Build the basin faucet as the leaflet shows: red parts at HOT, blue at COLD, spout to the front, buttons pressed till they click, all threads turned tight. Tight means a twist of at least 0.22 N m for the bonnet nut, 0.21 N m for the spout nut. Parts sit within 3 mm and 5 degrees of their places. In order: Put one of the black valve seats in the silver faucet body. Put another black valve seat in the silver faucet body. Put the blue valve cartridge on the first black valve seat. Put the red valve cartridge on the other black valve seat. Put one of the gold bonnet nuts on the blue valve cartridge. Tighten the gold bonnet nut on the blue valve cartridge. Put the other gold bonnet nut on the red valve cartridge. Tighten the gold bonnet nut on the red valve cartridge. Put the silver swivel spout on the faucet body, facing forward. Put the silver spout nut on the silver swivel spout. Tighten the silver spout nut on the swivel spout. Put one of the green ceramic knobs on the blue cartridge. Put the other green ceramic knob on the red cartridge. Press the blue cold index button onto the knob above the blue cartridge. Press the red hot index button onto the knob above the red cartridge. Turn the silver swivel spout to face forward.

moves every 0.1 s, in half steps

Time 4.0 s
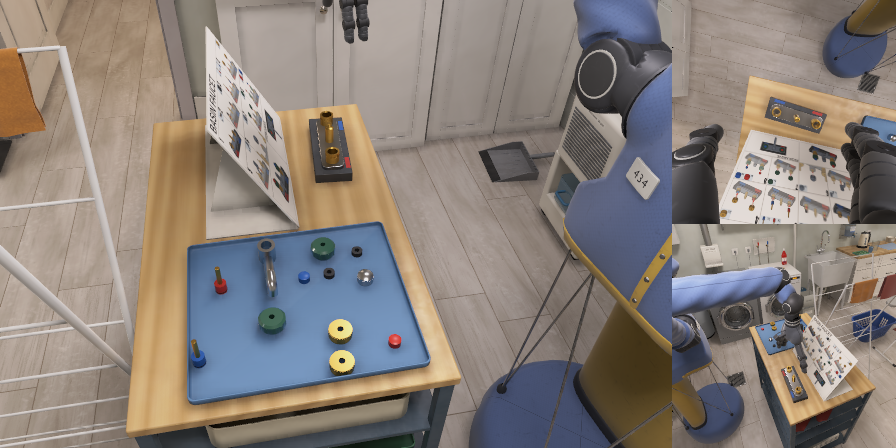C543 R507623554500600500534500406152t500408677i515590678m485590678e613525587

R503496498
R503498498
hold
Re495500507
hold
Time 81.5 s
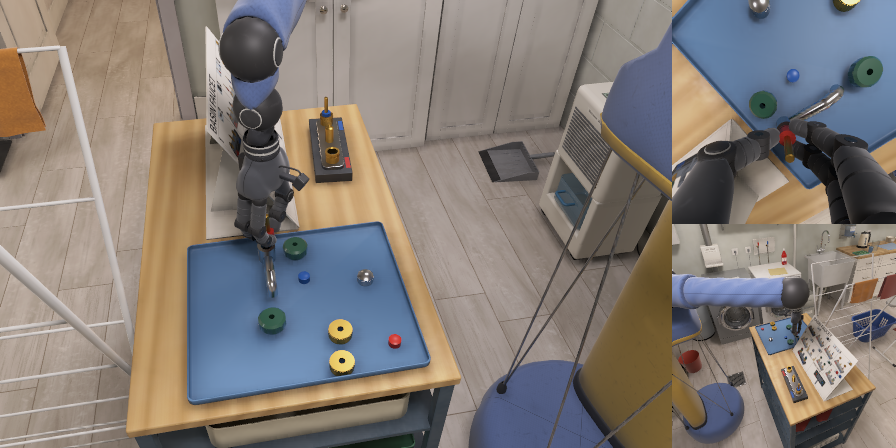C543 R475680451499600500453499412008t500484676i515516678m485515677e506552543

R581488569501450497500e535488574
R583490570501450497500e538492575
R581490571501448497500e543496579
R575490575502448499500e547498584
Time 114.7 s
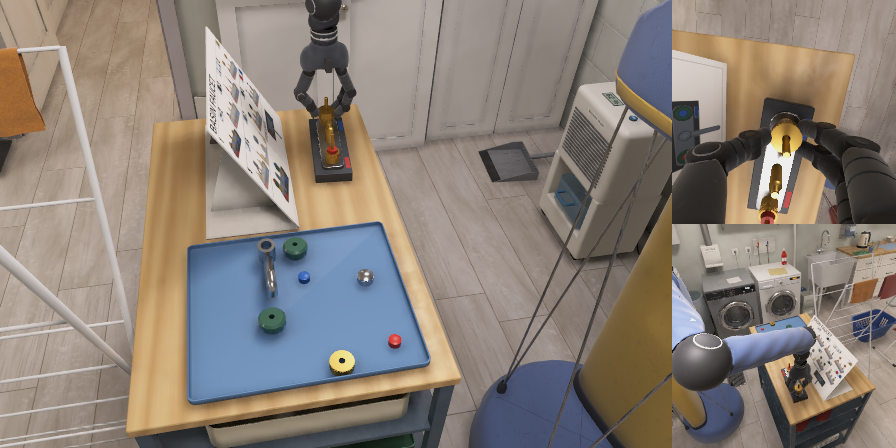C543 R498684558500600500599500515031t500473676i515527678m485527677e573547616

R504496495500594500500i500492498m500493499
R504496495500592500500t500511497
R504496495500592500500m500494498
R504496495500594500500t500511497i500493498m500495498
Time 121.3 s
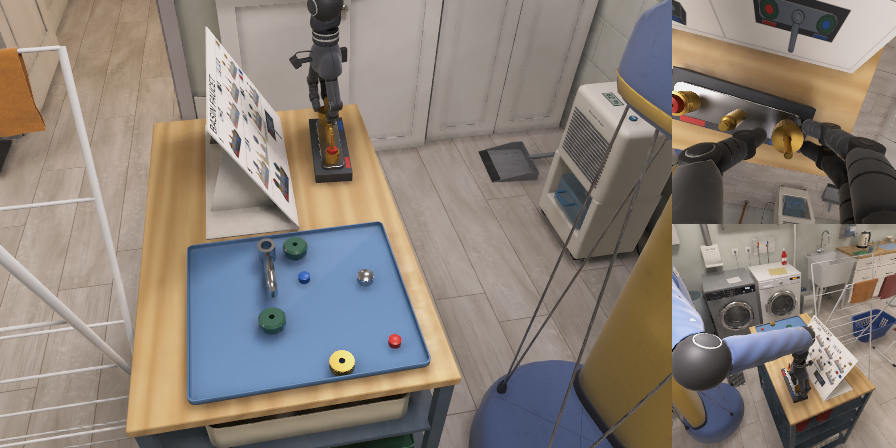C543 R498684557500600500467500594044t500466677i515532678m485533678e573547616

Rt500505500i500495500m500495500
hold
R502496499500502500500t500505500i500495500m500495500
R502496499500504500500t500502499i500498499m500498499
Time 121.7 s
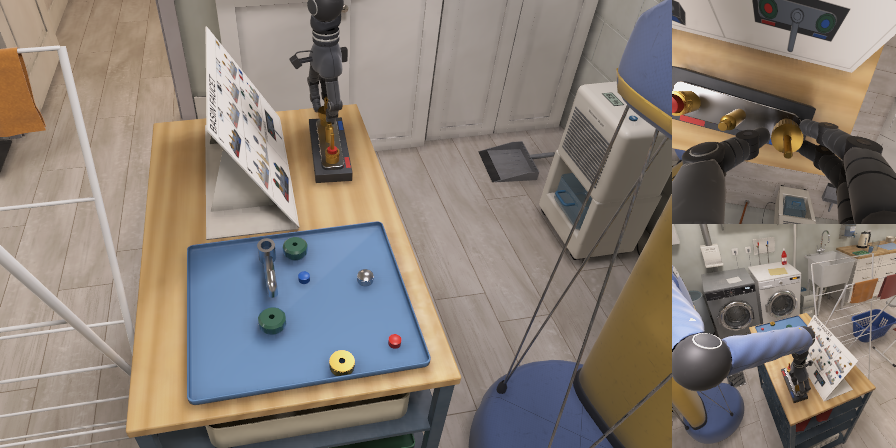C543 R498684557500600500468500595036t500470677i515529678m485530678e573547616

R502496496500510500500t500508497i500493498m500493498
R502496496500520500500t500516494i500487496m500487496
R502496496500540500500t500521492i500482494m500482494
R503496498500566500500t500518493
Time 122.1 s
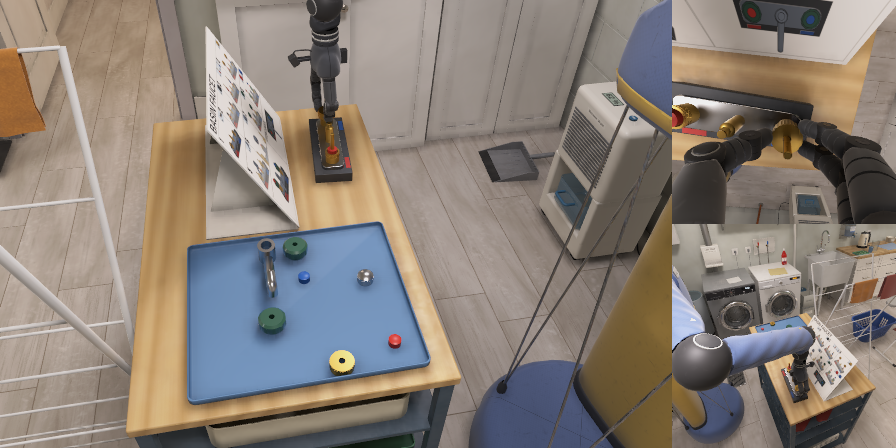C543 R498684557500600500484500599030t500475675i515527678m485528678e573547616

R503496498500586500500t500518494i500483495m500482495
R503496498500594500500t500517494i500484495m500483495
R503496498500594500500t500516494
R505496497501594502500t500515495i500485496m500484496
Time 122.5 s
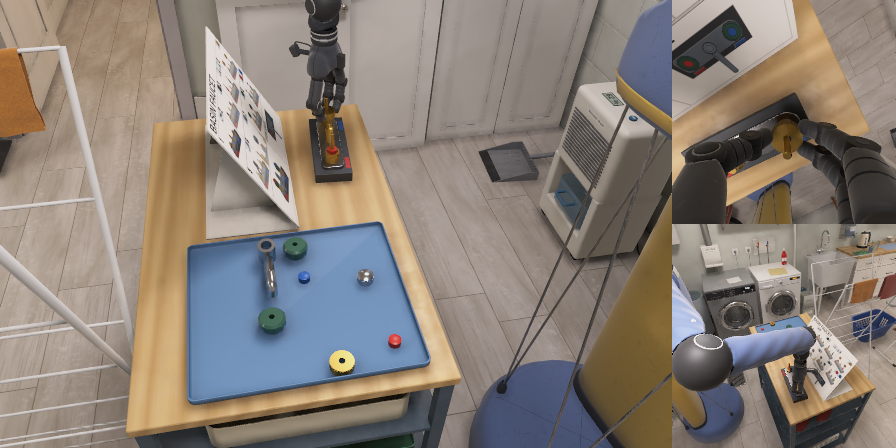C543 R498684557500600500550500587030t500475675i515527677m485528678e573547616

R505496497501594502500i500486496m500485496
R505496497500594500500t500514495m500486496
R504496495500592500500t500514495i500488496m500487496
R504496495500592500500t500513496i500488497m500488497
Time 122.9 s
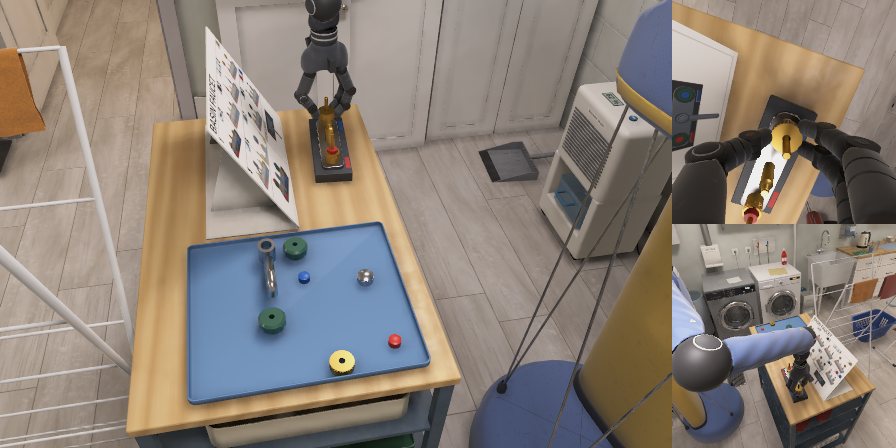C543 R497684558500600500594500533030t500474675i515527678m485527678e573548616

R506496494500594500500i500489497
R506496494500594500500t500512496m500489497
R504498495500594500500i500490497m500490497
R504498495500594500500t500511497i500492498m500492498
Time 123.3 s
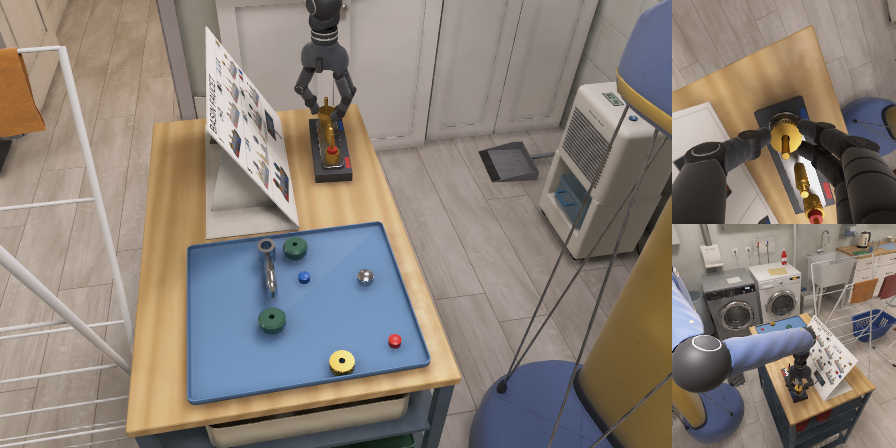C543 R498684558500600500593500463030t500473676i515526678m485526678e574548616

R503496494500592500500
R503498494500594500500i500493498
R503498494498594501500t500511496m500493498
R503496494498592501500t500510496i500494498m500494498
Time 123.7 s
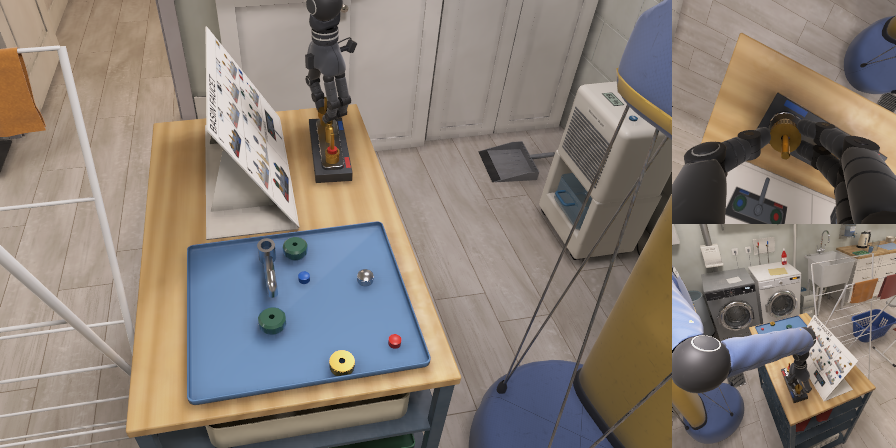C543 R498684558500600500547500412031t500472676i515526678m485526678e574548616

R504498495500594500500t500510497e496496500
R504498495500594500500t500512496
R503496494500594500500t500515496i500493498m500492498
R504496495500592500500t500516495i500492498
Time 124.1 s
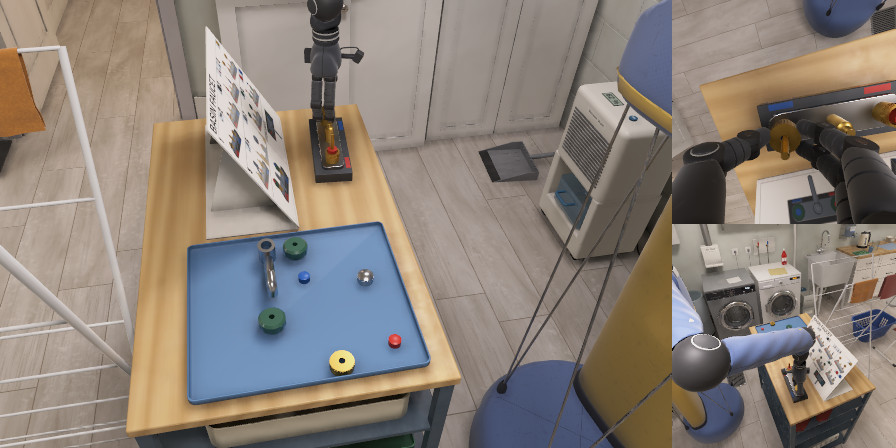C543 R498684558500600500477500403031t500472676i515525677m485526677e574547616

R503498494498592501500
R503496494498594501500t500514496
R503496494500594500500
R503498494500594500500t500513496i500494498m500492498
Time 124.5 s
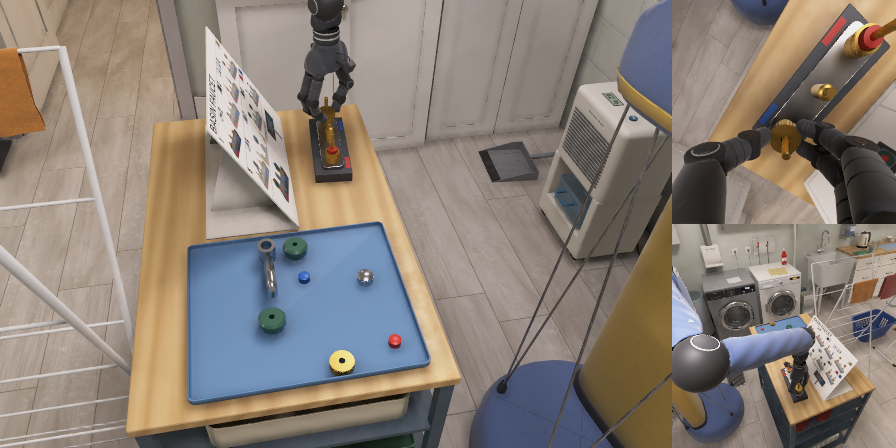C543 R499684558500600500419500441030t500473676i515525677m485526678e574547616

R503498494501592502500
R503496494501594502500t500511496i500495498m500493498
R502498495498594501500i500495499
R502498496498594501500
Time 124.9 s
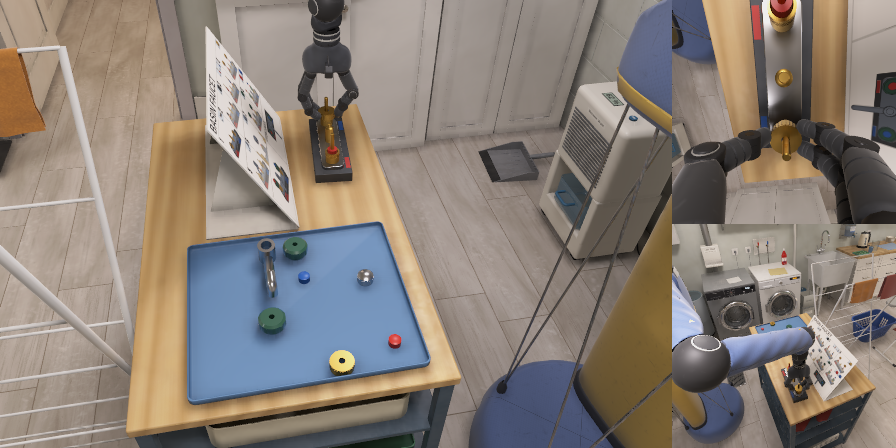C543 R499684558500600500400500507031t500473676i515526677m485528678e574548616

R502496496500594500500t500512496i500493498m500490497
R502498496500568500500
R502498496500530500500t500512496i500492497m500489497
Ri500492498
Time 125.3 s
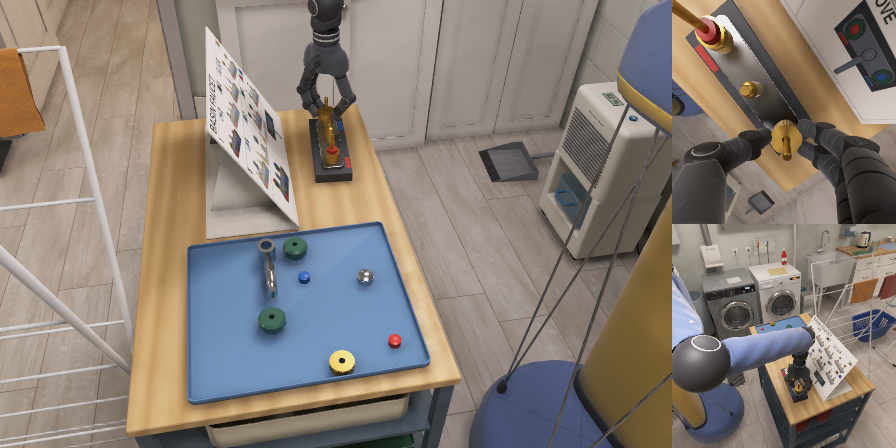C543 R499684557500600500415500553030t500474675i515526678m485528678e574548616

hold
R503496498500500500500
Rt500506498i500496499m500495499
R502496496500498500500t500499500i500500499m500501500
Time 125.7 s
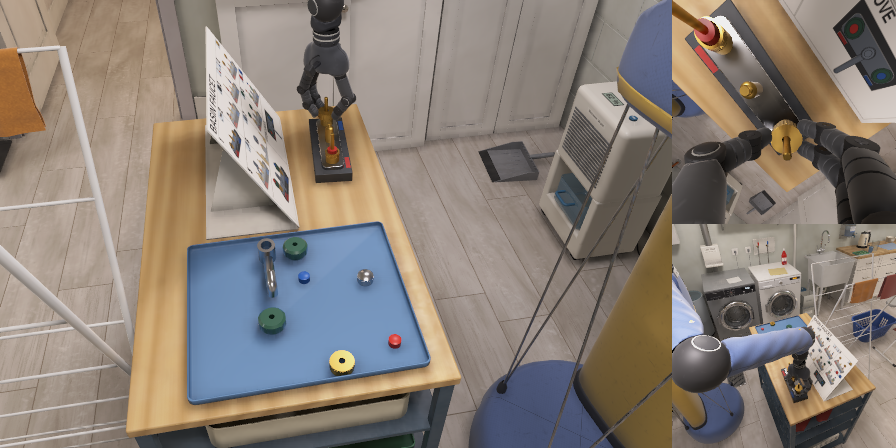C543 R499684557500600500416500554031t500474675i515526678m485528678e574548616

R503496498500490500500t500498500i500501500m500502500
R503498498500480500500t500497500i500502500m500502500
R503498498500456500500t500496500i500503500m500503500
R502496499500426500500i500503500m500503500
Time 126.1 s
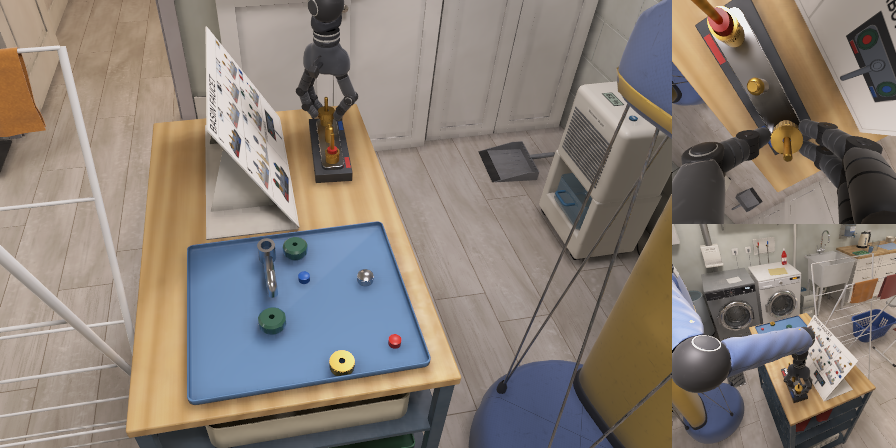C543 R499684557500600500407500537037t500470676i515529678m485531678e574548616

R503496501500410500500
R503496501500406500500t500498500i500502500m500501500
R503496501500406500500i500502500
R503496501500408500500t500498501
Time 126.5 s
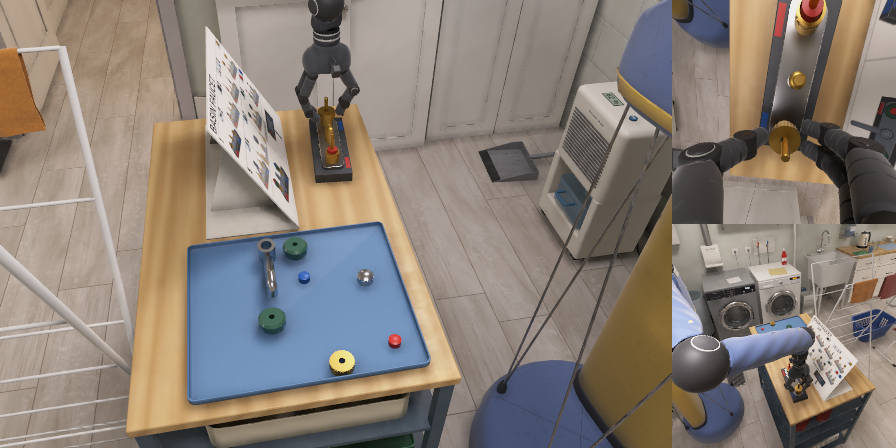C543 R499684557500600500405500468042t500468676i515532678m485533678e574548616

R503498501500406500500t500498501
R500498500500406500500
R500496500500406500500
R500496500500406500500
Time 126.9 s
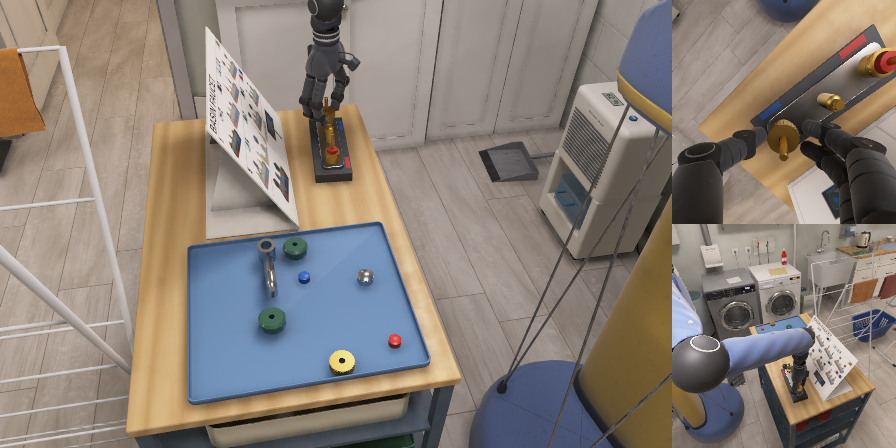C543 R498684558500600500450500414044t500466677i515532678m485533678e575548616

R502496499500406500500
R502496499500406500500
R502496499500408500500
R501498497500408500500
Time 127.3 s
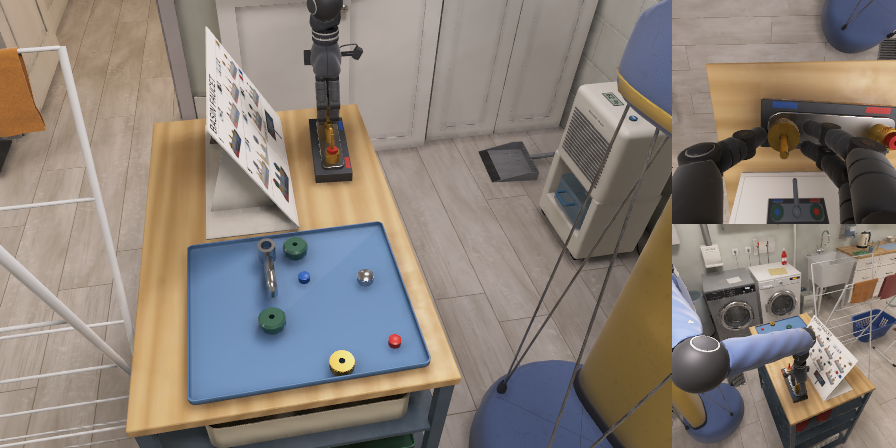C543 R498684558500600500519500402044t500466677i515533678m485533678e575548616

R501498497500406500500
R502496496500406500500
R502496496500406500500
R502496496500406500500
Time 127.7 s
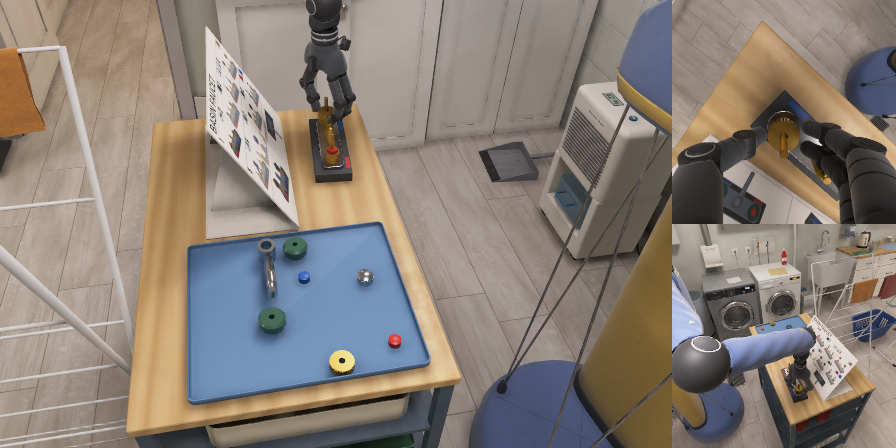C543 R498684558500600500579499439044t500466677i515533678m485533678e574549616

R501496497501406502500
R502496496501406502500e496496500
R503496498500406500500
R501496497500400500500
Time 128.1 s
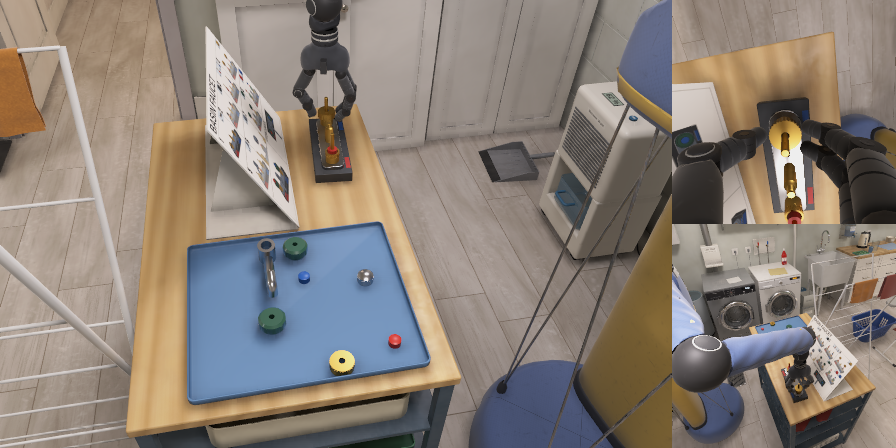C543 R498684557500600500600500505044t500466677i515533678m485533678e574548616

R503498498500404500500
R503498498500432500500
R503496498500470500500
hold
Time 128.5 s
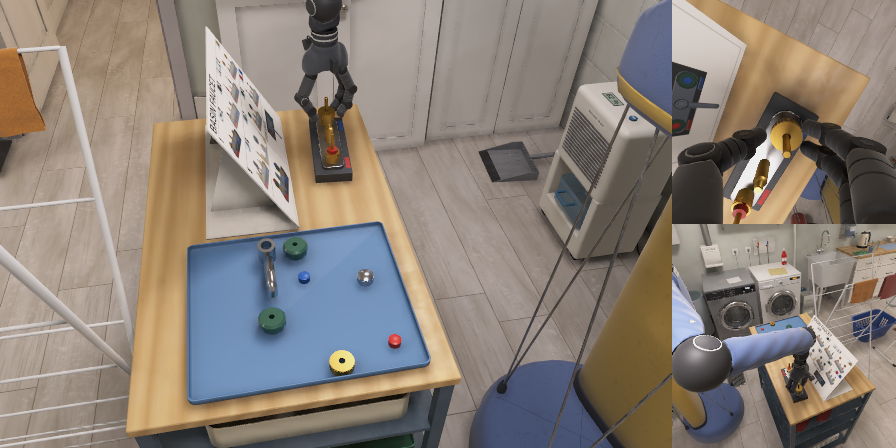C543 R498684557500600500585500552044t500466677i515533678m485533678e574548616

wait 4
R502496499
hold
hold
R502498499t500501500m500499500
Rt500505500i500496500m500495500
R503496498500502500500
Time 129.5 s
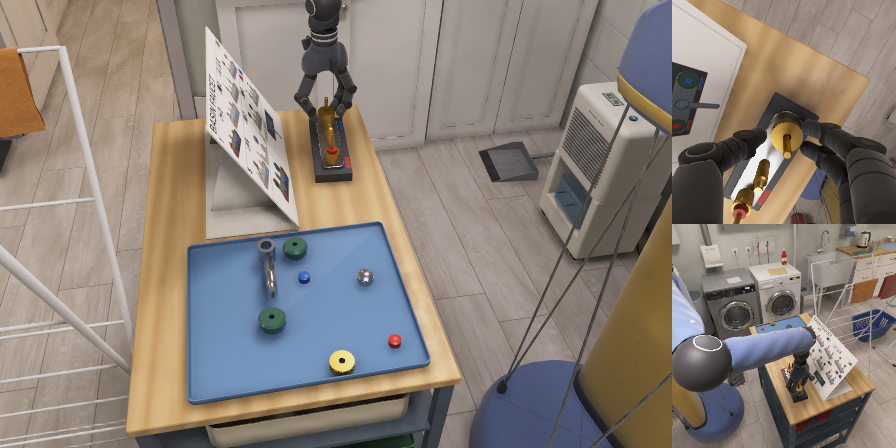C543 R498684557500600500585500552042t500467677i515532678m485532678e574548616

R503496498500504500500t500505500i500496500m500495500
R502496499500506500500t500505500i500501500m500495500
R502496499500514500500t500505500i500501500m500495500
R502496499500528500500t500502500m500499500
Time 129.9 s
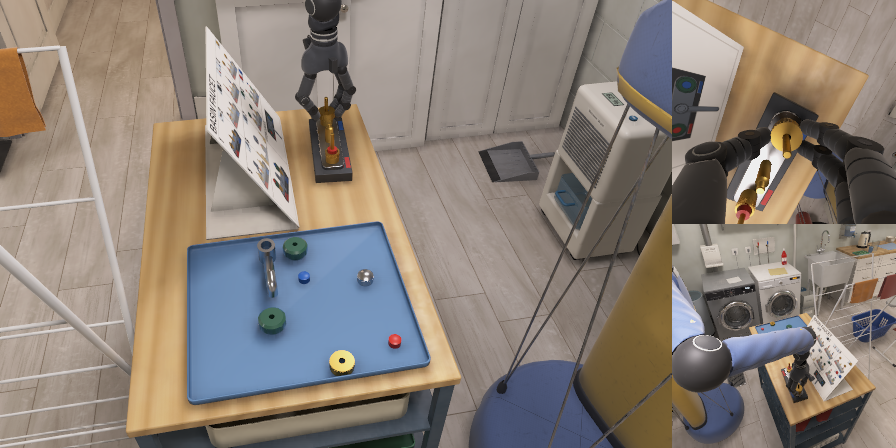C543 R498684557500600500588500547034t500473677i515531678m485528679e574548616

R502498499501556502500t500510496i500491498m500491497
R503498501501582502500t500521491i500482495m500483494
R503496501500592500500t500530486i500475492m500475491
R503496501500594500500i500477493m500477492
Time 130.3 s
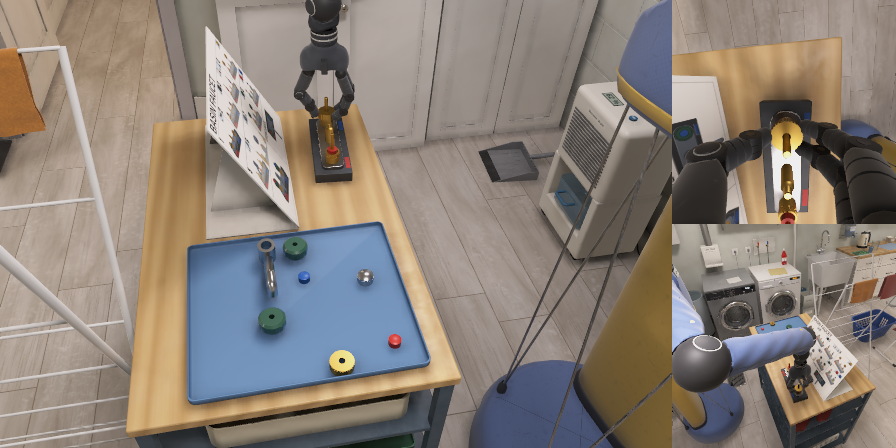C543 R497684558500600500600500493029t500474676i515528677m485525678e574548616

R504496500500594500500
R504494500500594500500t500529487i500477492
R506496499500594500500
R506496499500594500500
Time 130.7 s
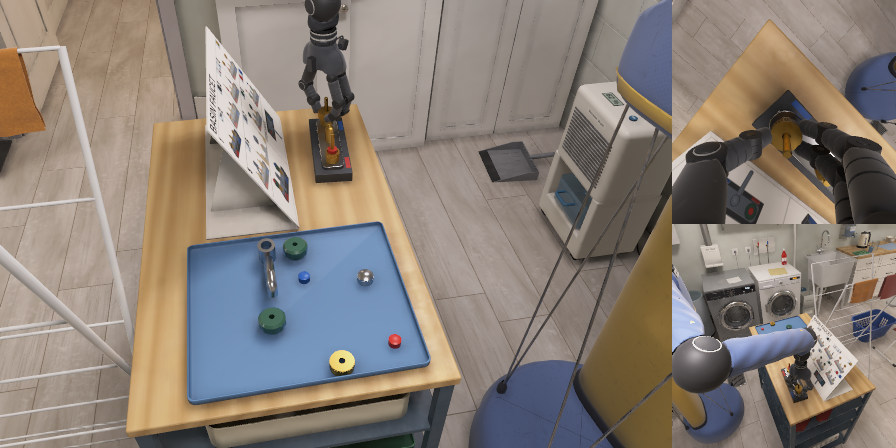C543 R497684558500600500570500429029t500474676i515528677m485524678e574549616

R508494498500594500500
R507496496500594500500
R509496495500594500500
R509494495500594500500
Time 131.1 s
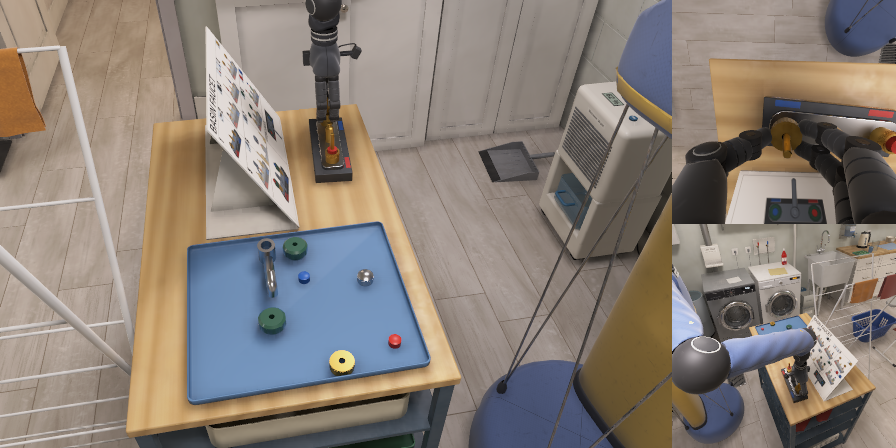C543 R498684559500600500506500400029t500474676i515527677m485524678e575548616

R508496493500594500500
R507496492500592500500
R507494492500594500500e493498499
R506494490500594500500
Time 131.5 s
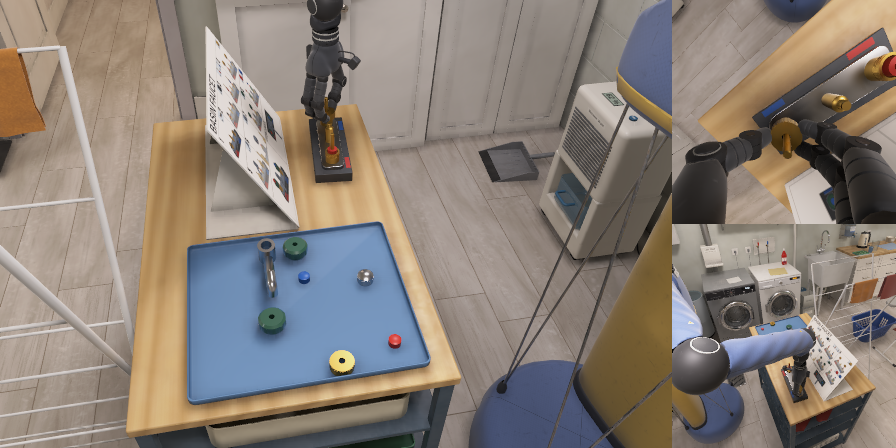C543 R498684559500600500442500418029t500474676i515527677m485524678e575548616

R506494490500604500500
R506496490500602500500
R503494489500596500500
R503494489498594501500
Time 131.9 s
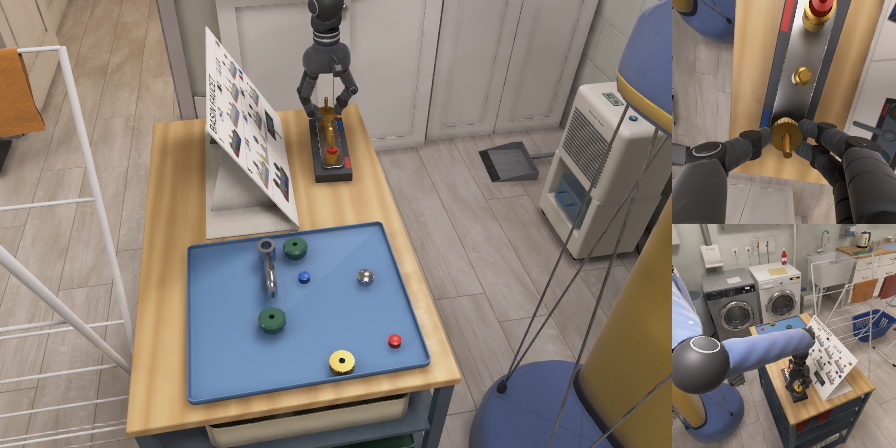C543 R499684559500600501402500481029t500474676i515527677m485525678e575548616

R501496490498592501500
R501496493500578500500
R500496496500562500500i500481493m500474490
R501496497500544500500
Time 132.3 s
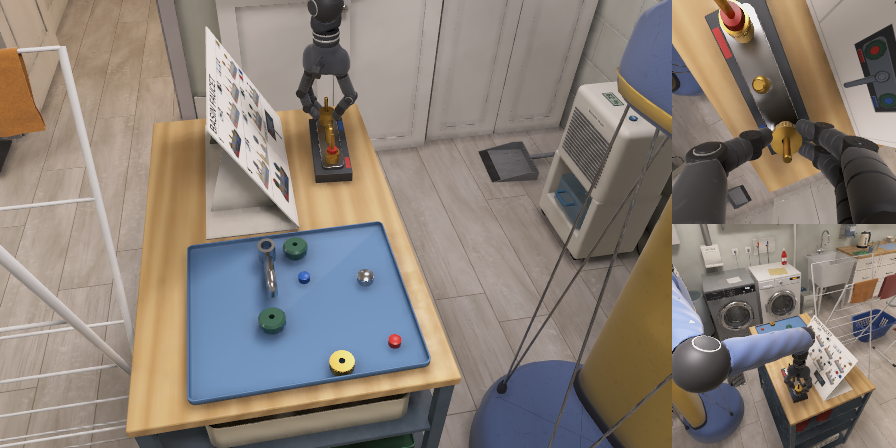C543 R498684557500600500408500538028t500475676i515523677m485529678e574549616

R503496501500530500500i500485494m500471489
R503496501500516500500
hold
hold
Rt500522492i500489497m500478493
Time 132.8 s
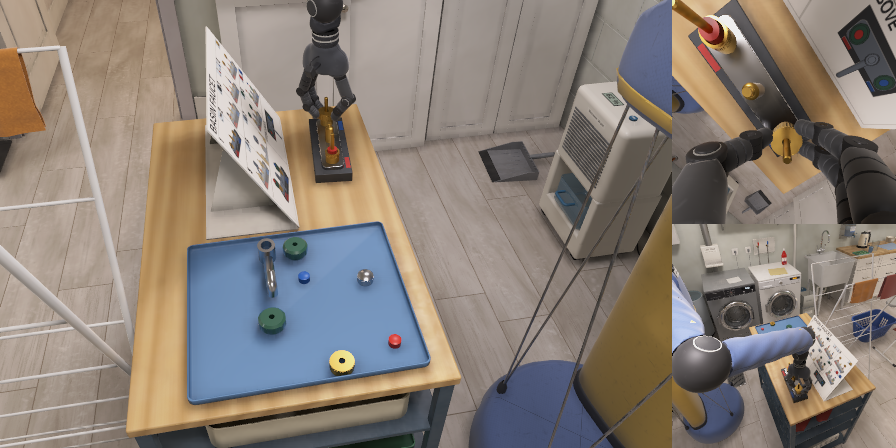C543 R498684557500600500413500550028t500475676i515523676m485529679e574549616

Rt500508498i500496499m500492498
Rt500499500i500501500m500501500
R504496502t500498500i500502500m500502500
Rt500497500i500503500m500503500
Rt500497500i500503500m500504500
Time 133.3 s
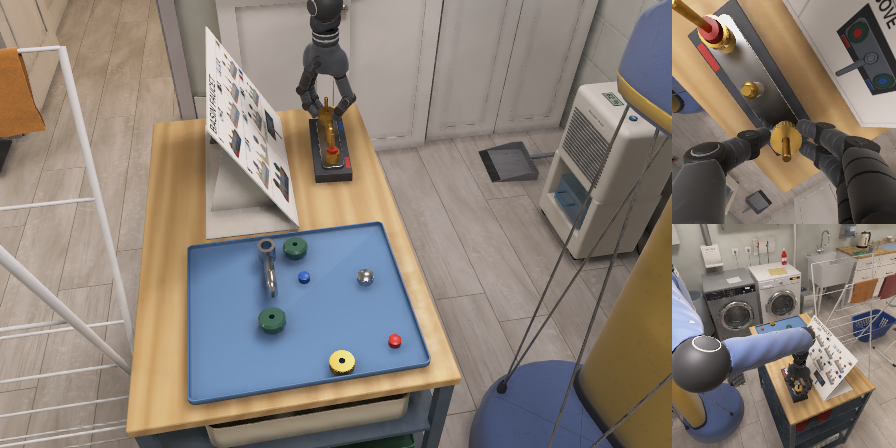C543 R498684557500600500414500551034t500471676i515526677m485531679e574549616

Rt500495500i500506500m500503500
Rt500495500i500507500m500501499
Ri500506501
Ri500502501
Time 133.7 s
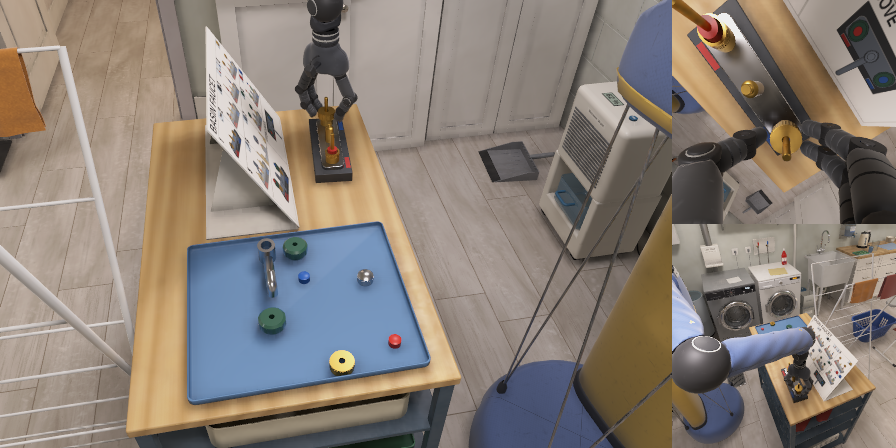C543 R498684557500600500414500551043t500467676i515532677m485533678e574549616

hold
hold
R502476499t500496500i500503500m500503500
R503454498
R503434489
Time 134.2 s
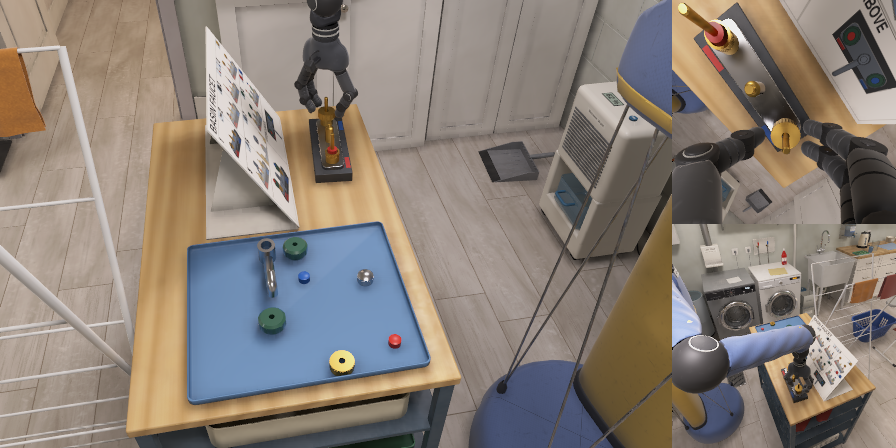C543 R498680557500600500414500551049t500463676i515535678m485535678e575547617

R503422473500498500500
R504432442500482500500m500501500
R507454411500462500500
R506480393500442500500e448526472
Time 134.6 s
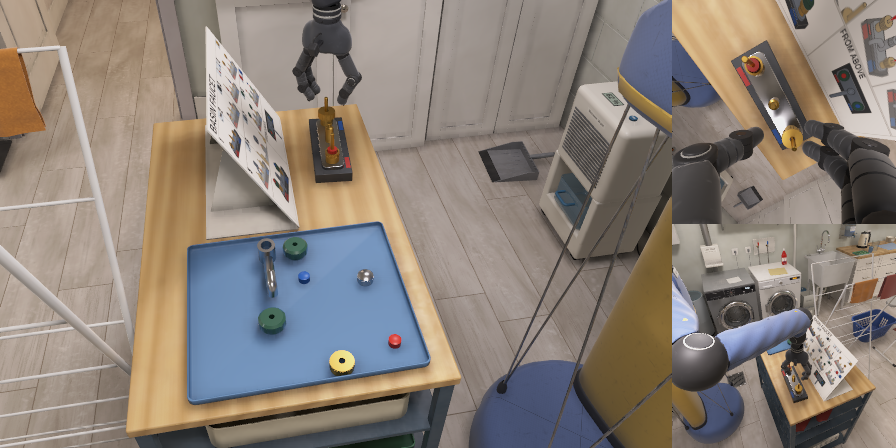C543 R499666546499600500407499538052t500462676i515536678m485536678e573547616

R507498390501430497500
R507506390502426499500
R510510388500424500500
R510510391500426500500
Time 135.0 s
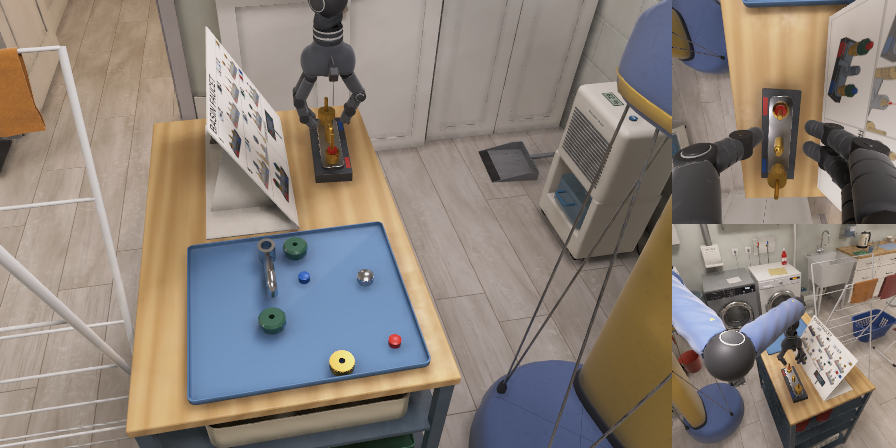C543 R500668522499600500401499483052t500462676i515536678m485537678e559555607

R510510391499426498500
R509510389500426500500e432536440
R509510389500426500500e430534434
R510510391500426500500e434532432
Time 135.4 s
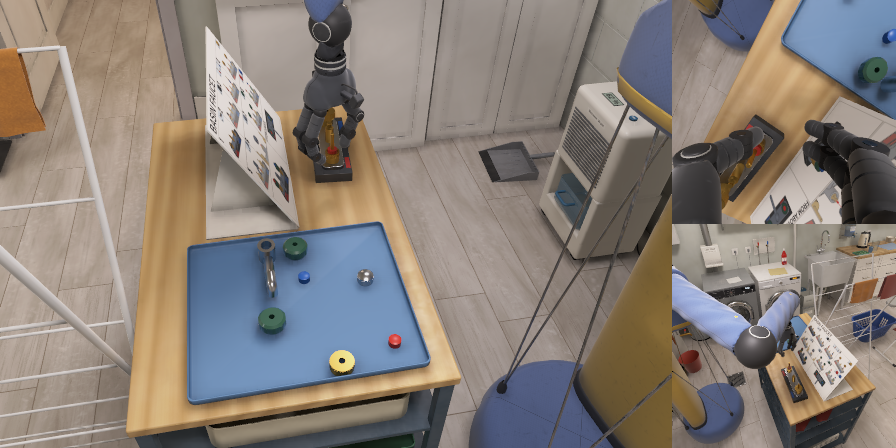C543 R501671498500600500427500432052t500462676i515536678m485537678e543564593

R510510391500426500500e436534428
R510508391500426500500
R509510389500426500500
R510510391500426500500e440524414
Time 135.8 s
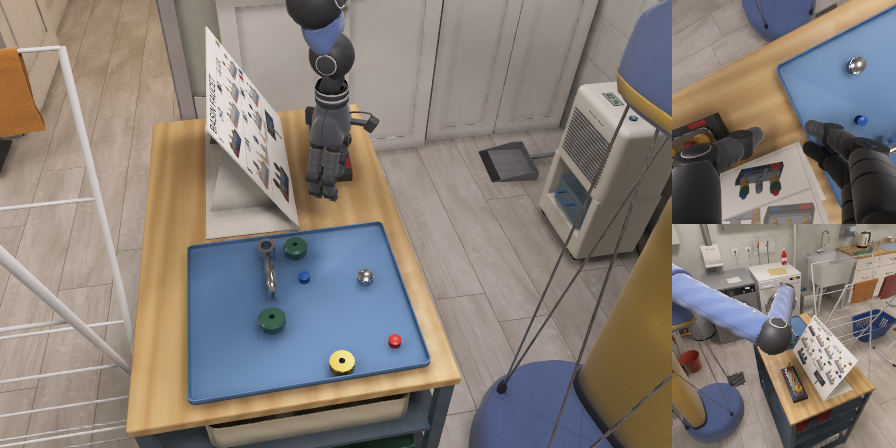C543 R503674474500600500475500403052t500462676i515536678m485537678e528571575

R510510391500426500500e441512412
R509508389500426500500e443510408
R509510389500426500500e449514405
R507510390498426501500e456514406
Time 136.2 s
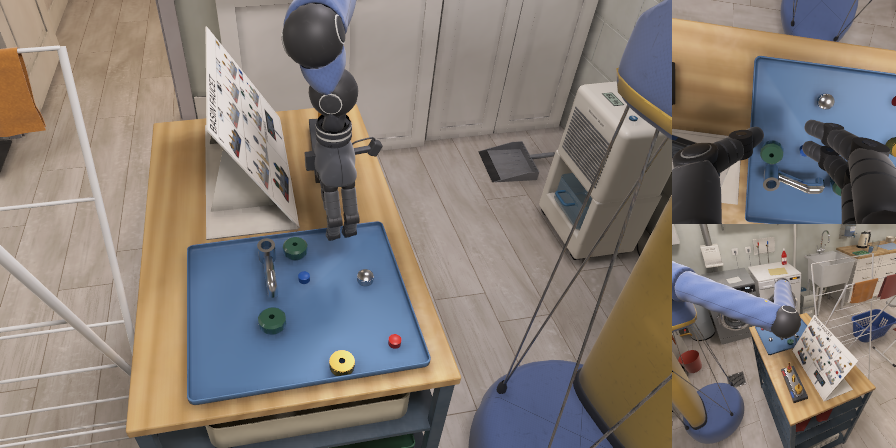C543 R504676450501600500532500405052t500462676i515536678m485537678e515574553

R510510391498426501500e460514405
R510508396498428501500e458490402
R509508398500430500500e450448395
R508508397498430501500e448416387
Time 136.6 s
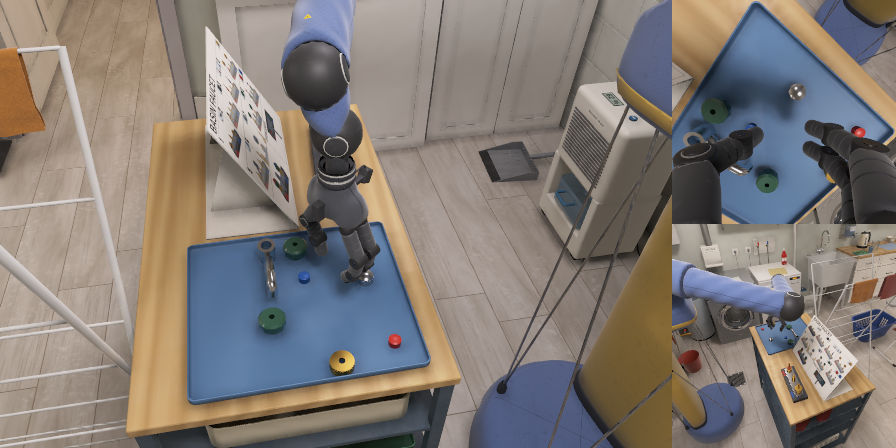C543 R505679426501600500577500437052t500462676i515536678m485537678e504570529

R509508398498430501500e454402377
R509508398498430501500e465412368
R509508394500428500500e479450377
R508508404500426500500e491486402
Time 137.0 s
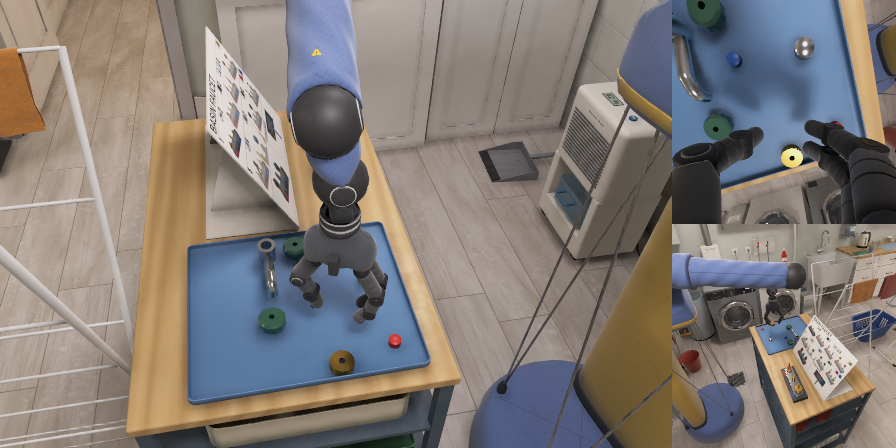C543 R506682403500600501599500486052t500462676i515536678m485537678e496553500

R508506420498426501500e497496421
R505502440497438499500e499490441
R505502460498454501500e500494456
R503500477498472501500
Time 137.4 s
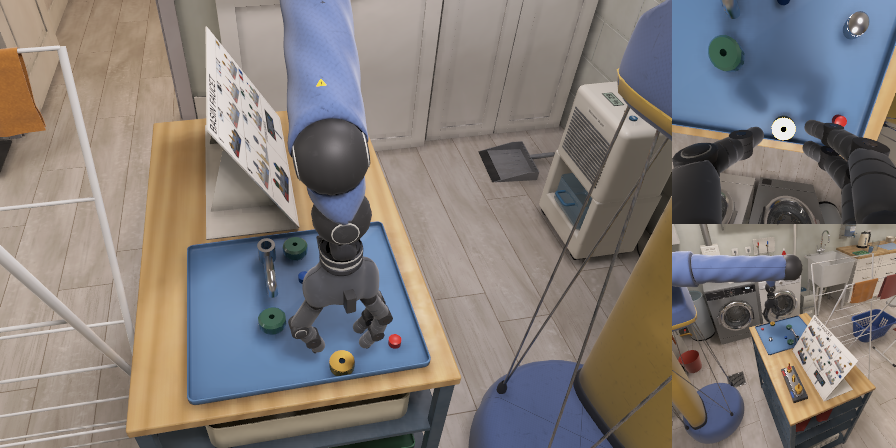C543 R507684390500600500594500533052t500462676i515536678m485537678e496551485

R506498490
R503496498500498500500
hold
hold
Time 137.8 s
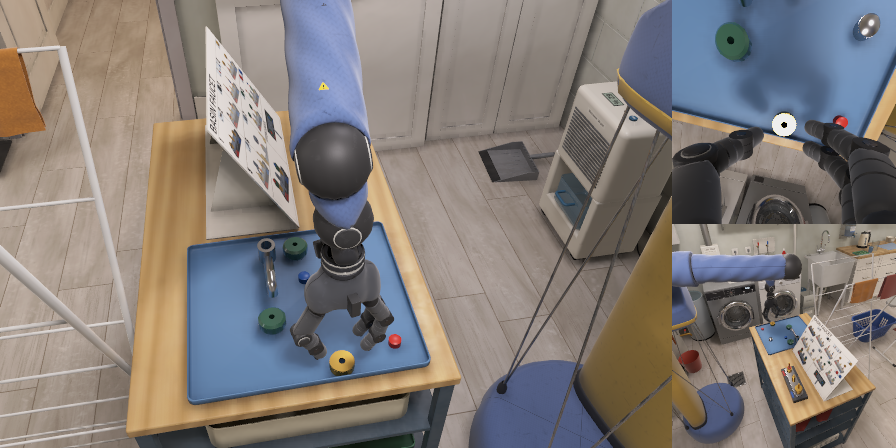C543 R507684388500600500592500538052t500462676i515536678m485537678e496551484

R502518499
R501536497
R502544499
R502542499
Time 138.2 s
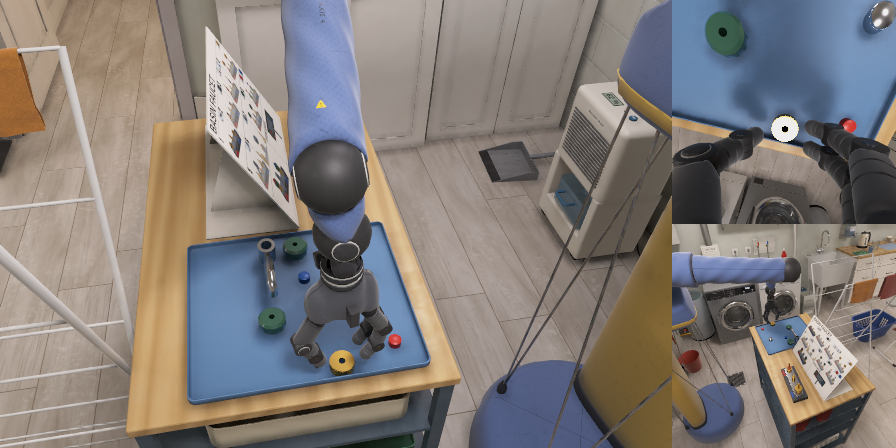C543 R507690388501600500593499538052t500462676i515536678m485537678e496555483

R502532499
R502518499
R503506498
hold
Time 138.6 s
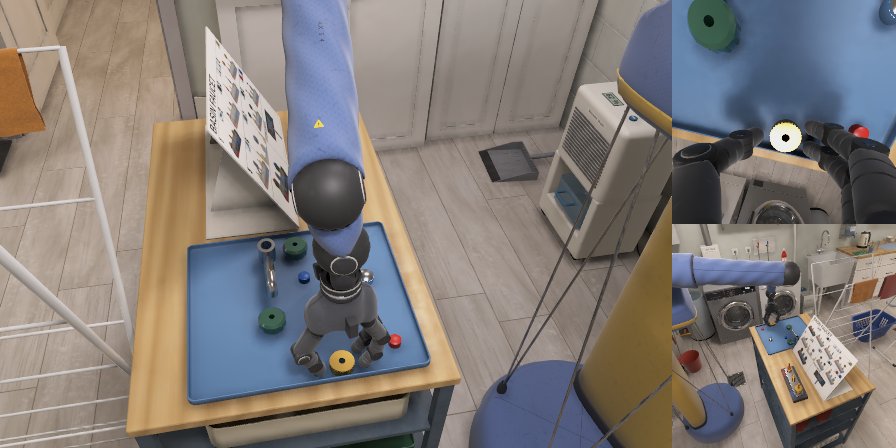C543 R507696388500600500593499538052t500462676i515536678m485537678e497559482

hold
hold
Rt500504500i500495500m500495500
hold
Rt500504500i500495500
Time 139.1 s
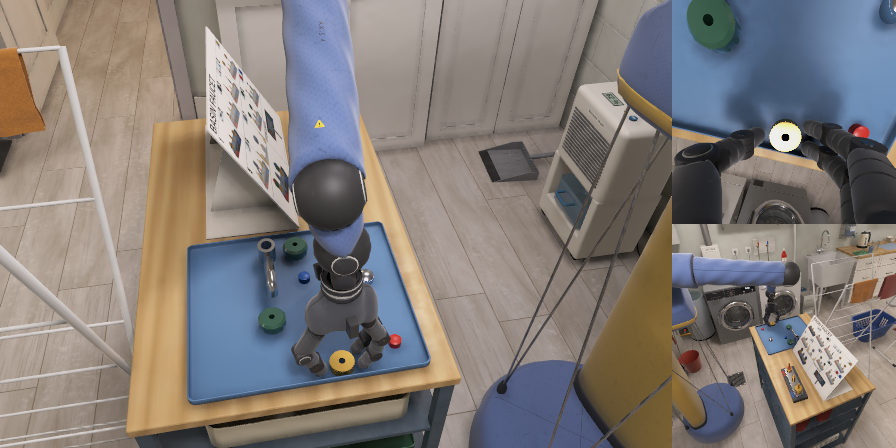C543 R507696388500600500593500538046t500464676i515533678m485533678e497559482

Rt500504500i500495500m500495500
Rt500504500i500495500m500495500
Rt500504500i500495500
Rt500504500i500495500m500495500
